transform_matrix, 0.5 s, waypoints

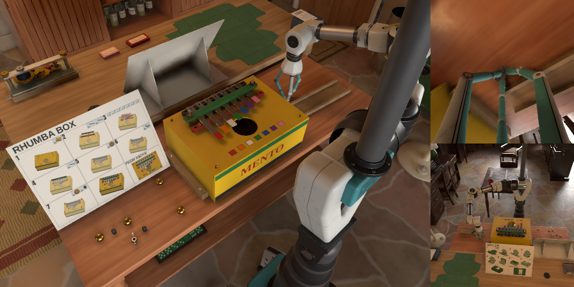R 529 -479 772, 0 0 -100, -95 -33 0, 10, tips 0 -5 198, 13 8 199, -13 7 199. Base. Camera -113 493 1759, 49 -43 -76, -66 -75 0
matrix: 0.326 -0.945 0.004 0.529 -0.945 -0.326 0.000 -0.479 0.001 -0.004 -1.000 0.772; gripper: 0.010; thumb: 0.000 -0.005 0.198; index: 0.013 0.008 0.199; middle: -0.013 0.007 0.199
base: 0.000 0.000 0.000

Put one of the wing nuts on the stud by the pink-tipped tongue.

matrix: 0.219 -0.963 0.160 0.551 -0.976 -0.219 0.014 -0.493 0.022 -0.159 -0.987 0.796; gripper: 0.000; thumb: 0.000 0.006 0.194; index: -0.003 -0.001 0.193; middle: 0.002 -0.002 0.193
